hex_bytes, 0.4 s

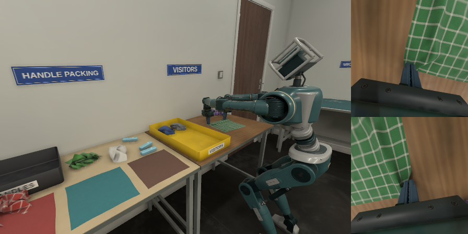R 464 492 1465, -10 99 -9, -50 2 87, 2. L 288 492 1356, 12 99 5, 52 -2 -85, 2. Base. Camera 1287, -1 30 95, 100 2 0

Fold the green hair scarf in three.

8067D07497B37F17F7FFF8227B375A8438007EEFFF800800800
